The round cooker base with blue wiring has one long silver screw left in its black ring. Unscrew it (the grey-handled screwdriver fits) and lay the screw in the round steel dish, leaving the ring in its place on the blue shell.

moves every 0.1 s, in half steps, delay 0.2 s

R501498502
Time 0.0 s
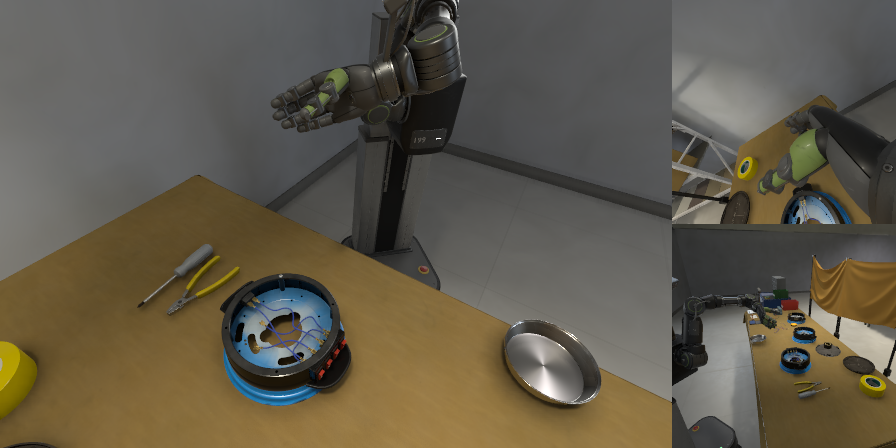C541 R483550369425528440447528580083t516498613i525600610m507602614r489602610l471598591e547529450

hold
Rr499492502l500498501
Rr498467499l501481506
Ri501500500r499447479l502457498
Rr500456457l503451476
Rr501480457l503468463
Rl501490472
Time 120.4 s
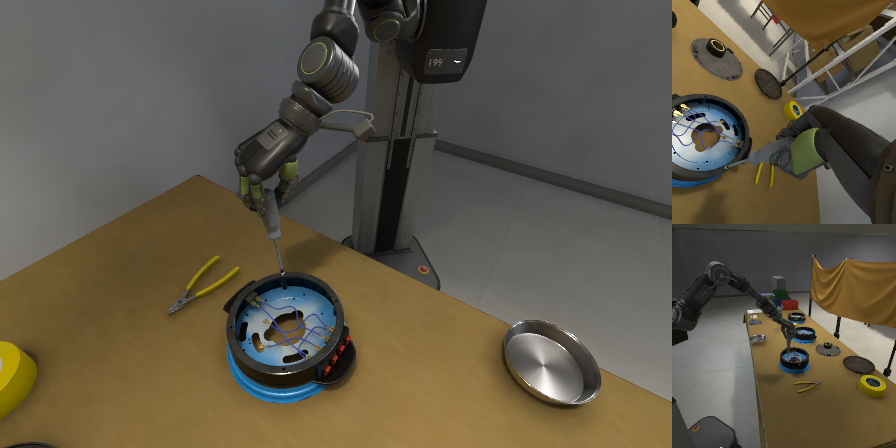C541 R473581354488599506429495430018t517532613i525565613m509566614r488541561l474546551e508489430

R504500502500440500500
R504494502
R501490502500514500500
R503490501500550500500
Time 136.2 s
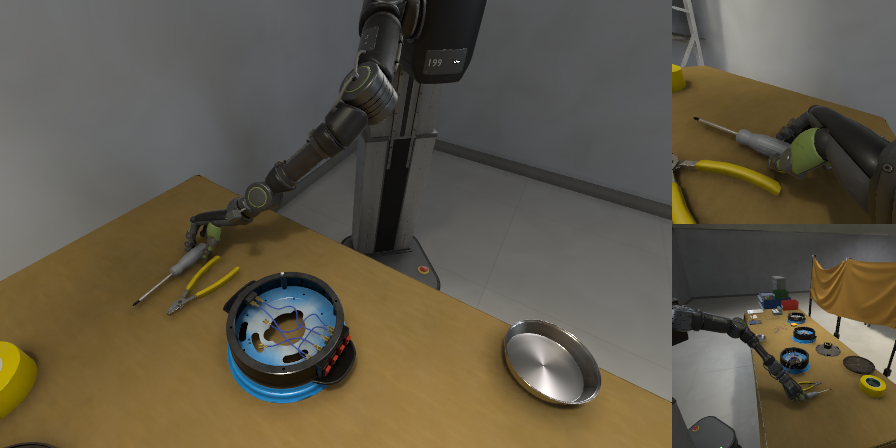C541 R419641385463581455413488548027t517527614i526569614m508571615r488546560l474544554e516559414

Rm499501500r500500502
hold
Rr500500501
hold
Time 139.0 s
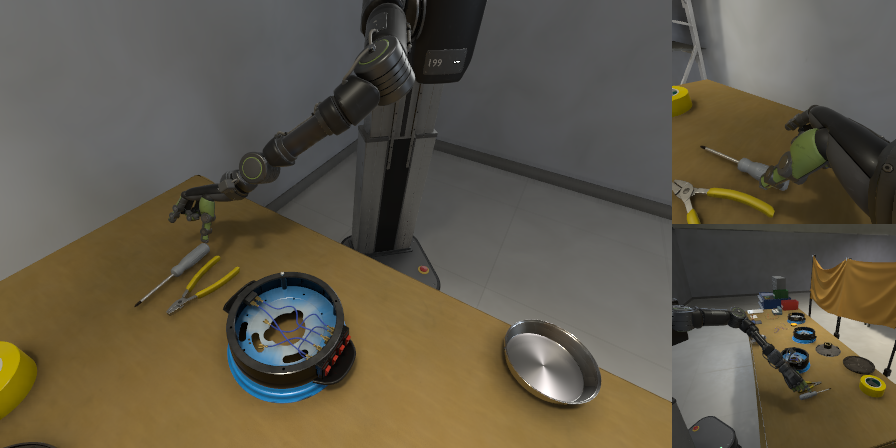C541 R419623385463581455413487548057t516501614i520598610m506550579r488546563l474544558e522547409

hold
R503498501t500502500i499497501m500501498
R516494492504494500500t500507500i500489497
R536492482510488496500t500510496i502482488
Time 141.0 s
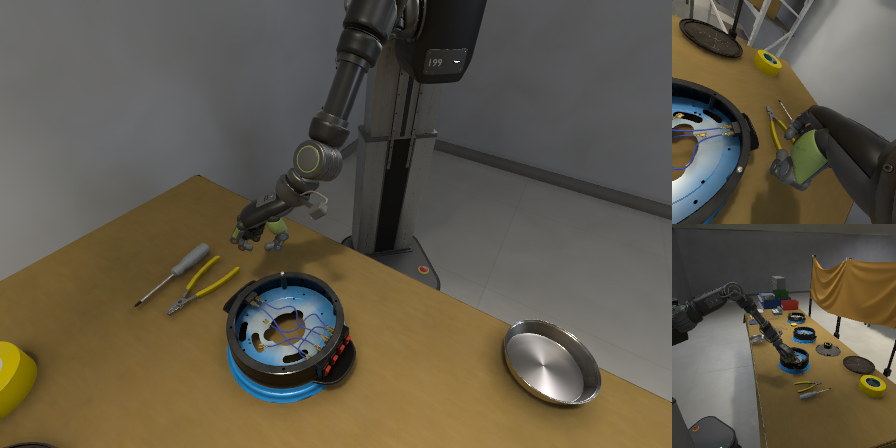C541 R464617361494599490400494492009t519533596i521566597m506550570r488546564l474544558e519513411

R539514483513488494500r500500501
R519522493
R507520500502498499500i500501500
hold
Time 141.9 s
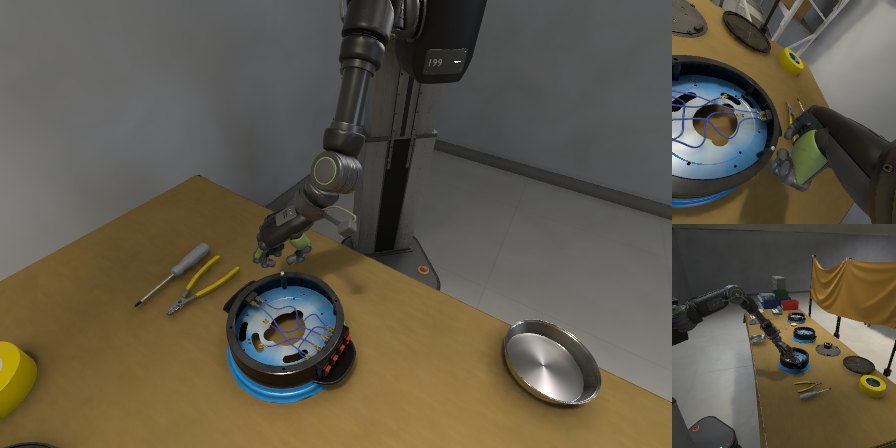C541 R474620356500600500402500481010t519533597i521568597m506550571r488546564l474544558e516515411

R500506500
R500510500
R501510502
R501512502
R503510501
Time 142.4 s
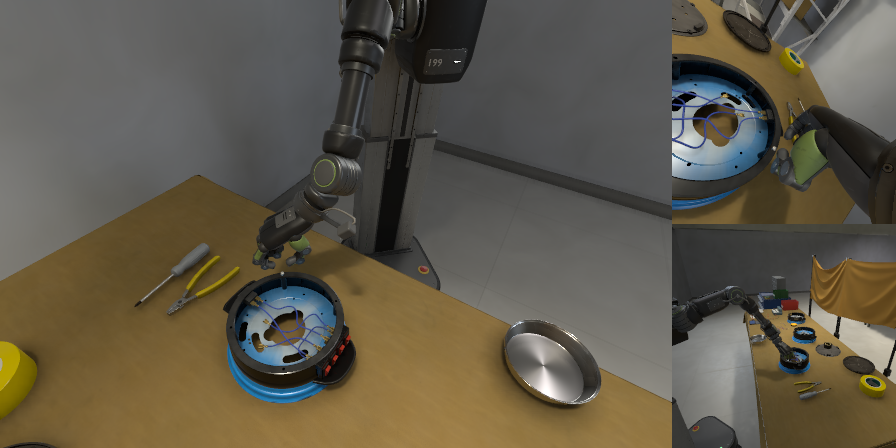C541 R474621356500600500402500481010t519533597i521568597m506550571r488546564l474544558e516516411

R503510501
R502510503
R501510502
R501508502
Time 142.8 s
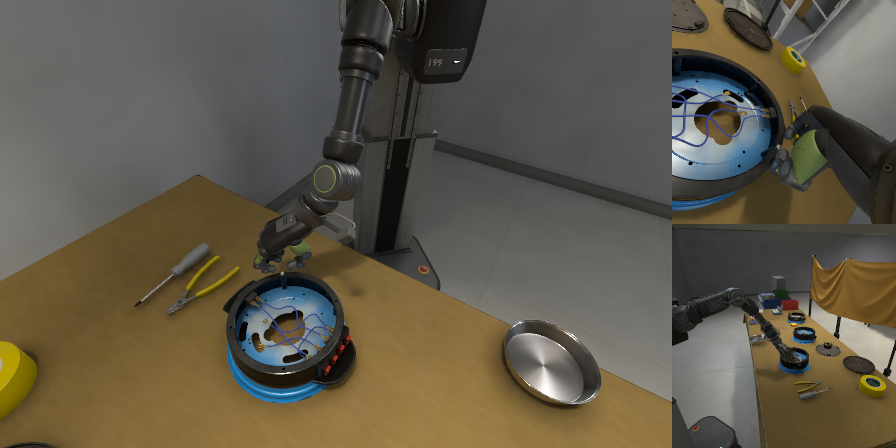C541 R474624356500600500402500481010t519533597i521568597m506550571r488546564l474544558e516519410

R501508502
R502508503
R501506502
R501504502
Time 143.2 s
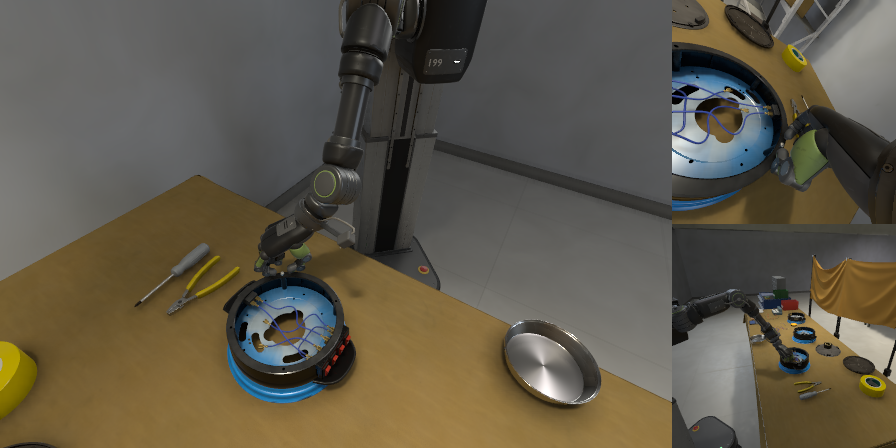C541 R474626356500600500402500481010t519533597i521568597m506550571r488546564l474544558e516520410

R501504502t500500501
hold
R501498502
hold
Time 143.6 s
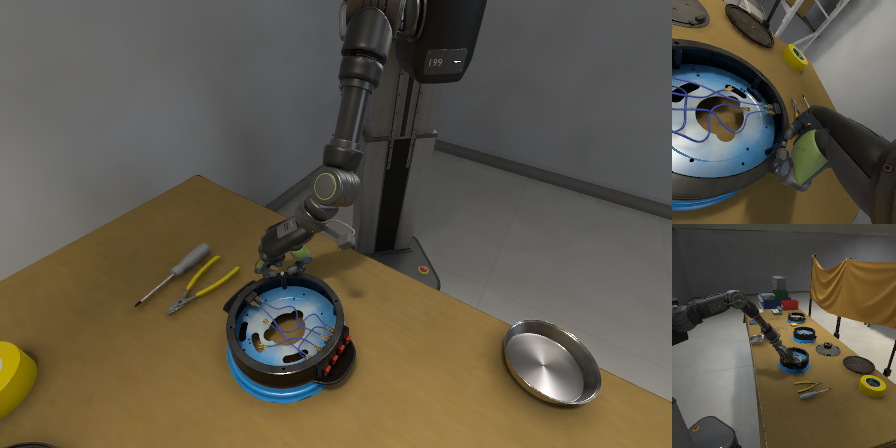C541 R474627356500600500402500481010t519533597i521568597m506550571r488546564l474544558e516521410

Rt499499501
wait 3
Rt500504500i501495499
hold
R501498502i500495499
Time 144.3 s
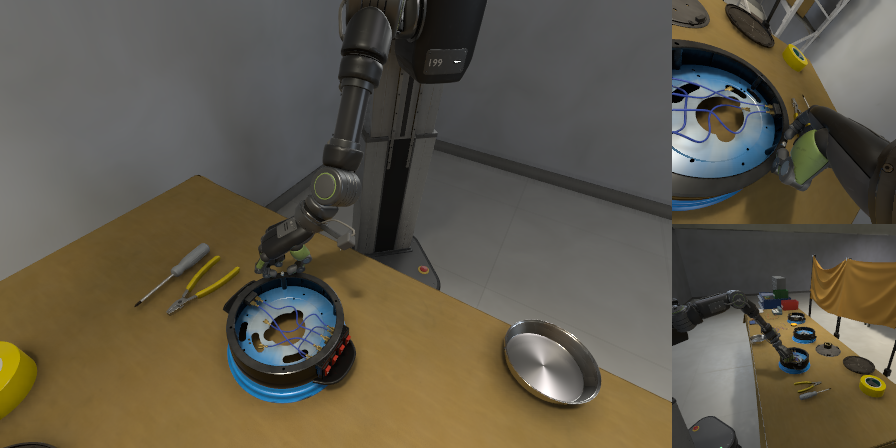C541 R474627356500600500402500481009t518533597i521568597m506550571r488546564l474544558e515521410

Ri500496499
Ri501496499
Rt500501500i501496499
R501498502t500503500i501496499
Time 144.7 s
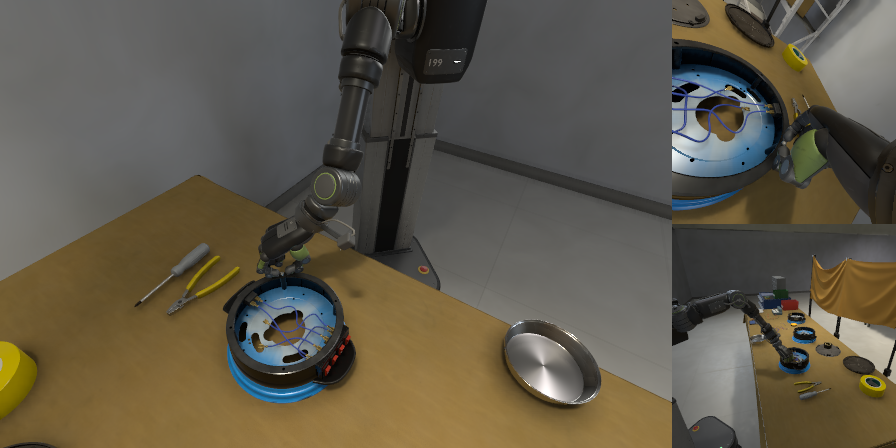C541 R474627356500600500402500481003t519537597i521562596m506550571r488546564l474544558e515521410

Rt500504500i500501500
hold
Rt500499500i500499500
Rt500499499i500496499m500500498r500500498l500500498
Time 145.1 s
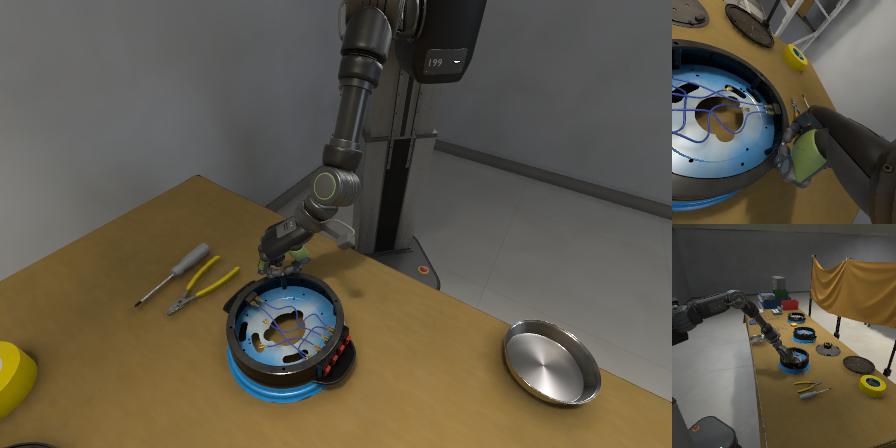C541 R474627356500600500402500481000t519539597i522559596m506550571r488546564l474544558e515521410

Rm500499497
Rt500501499r500500498
Rm500500498r500500498l501500498
Rm500500498r500500498
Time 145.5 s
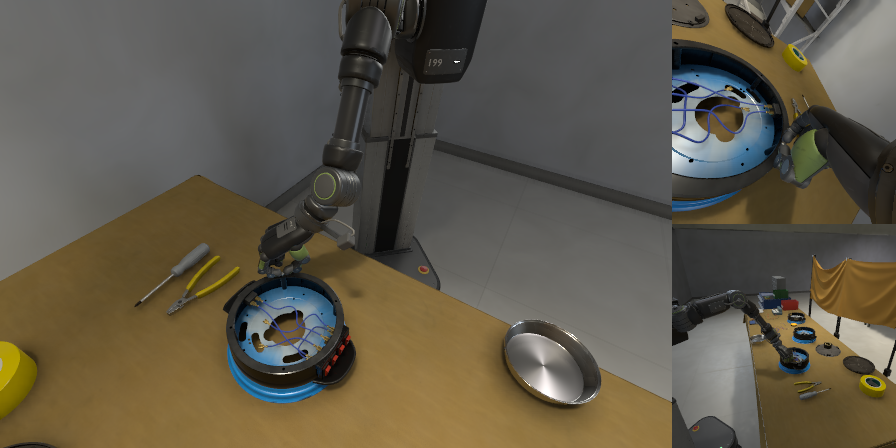C541 R474627356500600500402500481000t518539597i522559596m506550570r488546563l474544557e515521410

hold
Rr500501499
hold
Rm500501499
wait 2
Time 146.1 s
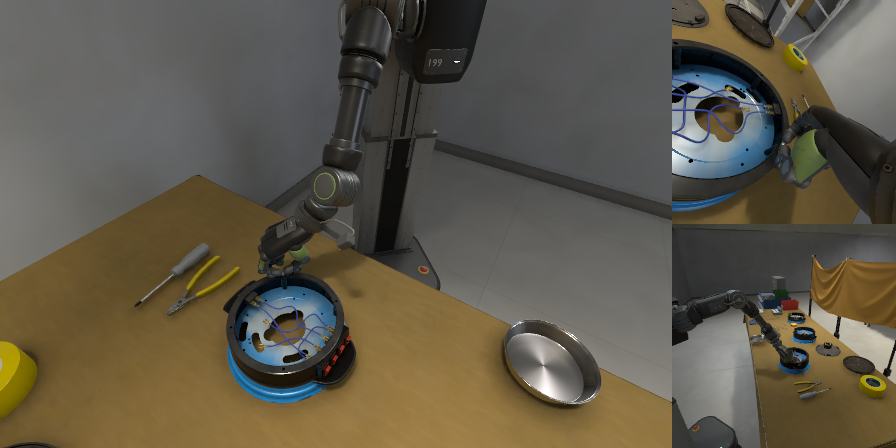C541 R474627356500600500402500481000t518539596i522558596m506549567r488547560l475544555e515521410

R501496502
R501494502
R501492502
R501490502
hold
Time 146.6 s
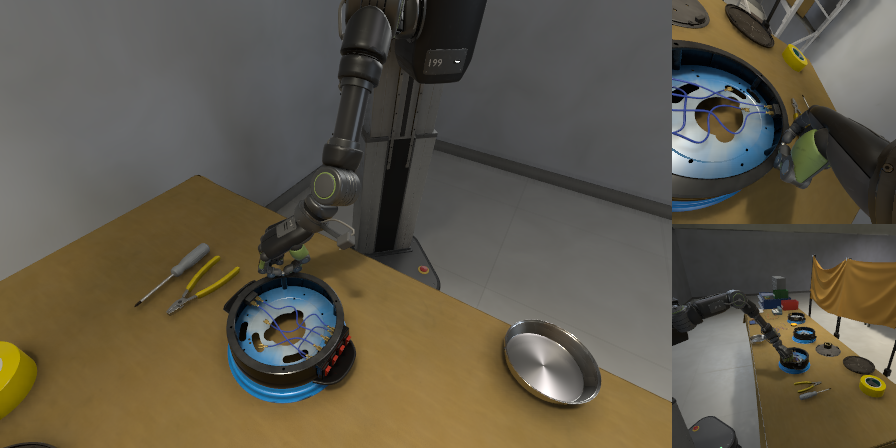C541 R474627356500600500402500481000t518539596i522558596m506550566r488547559l475544555e515521410

hold
hold
hold
hold
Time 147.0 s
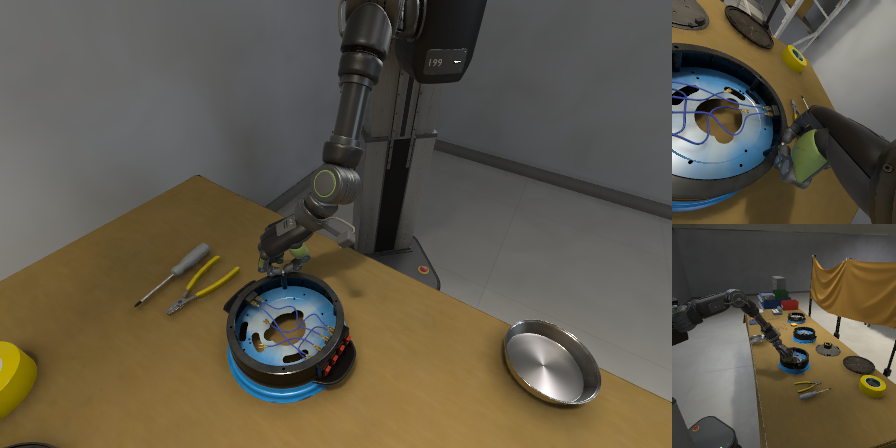C541 R474626356500600500402500481000t518539596i522558596m506550566r488547559l475544555e515520410

R502498503
R500498504
hold
hold
hold
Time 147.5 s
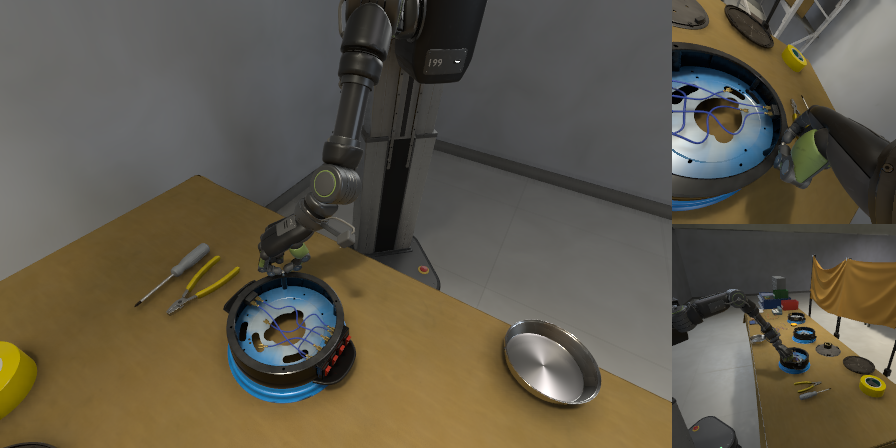C541 R474626356500600500402500481000t518539596i522558596m506550566r488547559l475544555e515520410

R501492502
R501484502
R501478502
R501478502
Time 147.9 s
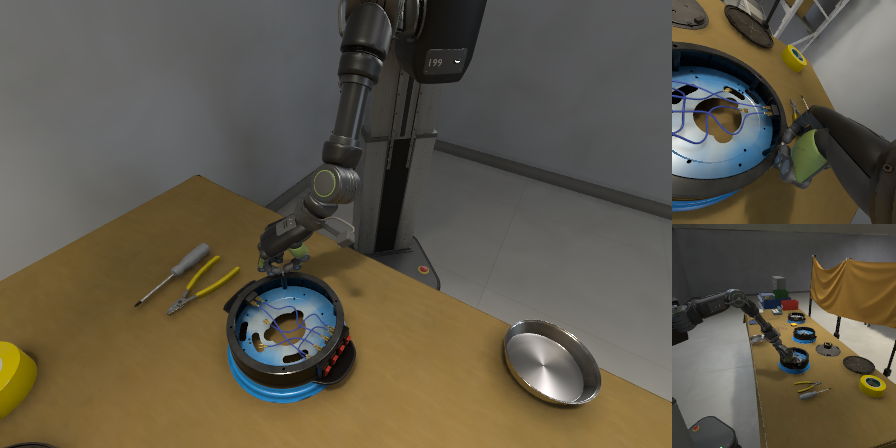C541 R474626356500600500402500481000t518539596i522558596m506550566r488547559l475544555e515520410

R502478503
R502478503
R501476502
R501478502
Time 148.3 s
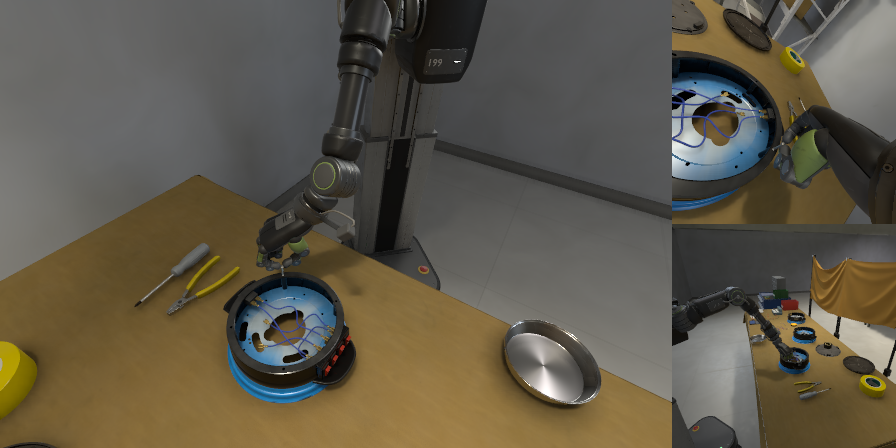C541 R474622356500600500402500481000t518539596i522558596m506550566r488547559l475544555e515517411

R501478502
R501478502
R501476502
R501474502
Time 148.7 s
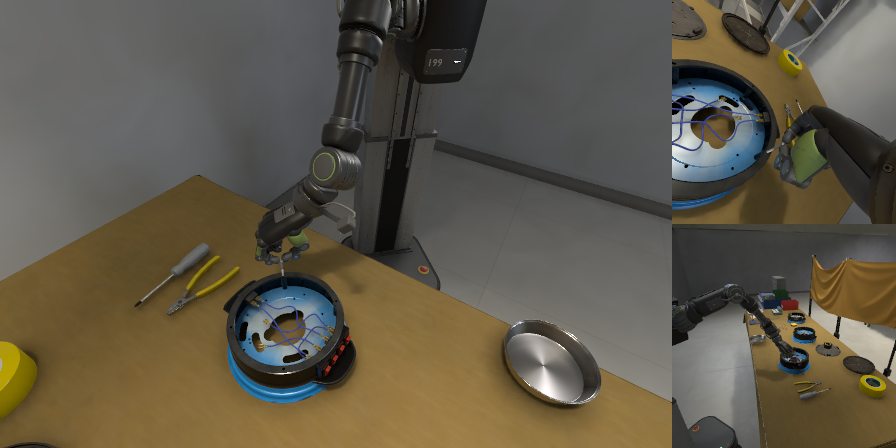C541 R474618356500600500402500481000t518539596i522558596m506550566r488547559l475544555e514513412

R503468501t500502500
R501464502
R502466503i500499500
Rt500501500
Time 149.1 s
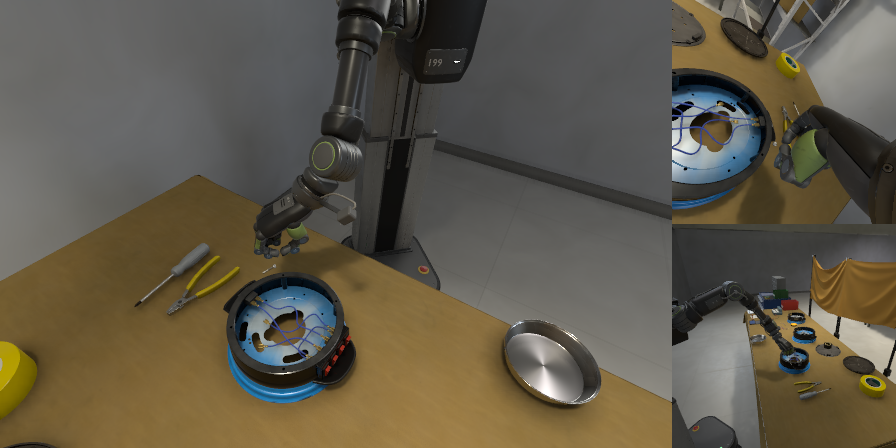C541 R474613356500600500402500481000t518540596i522557595m506550566r488547559l475544555e514510414

hold
Rt500501500i500499499
R501498502
Rt500501500i500499499
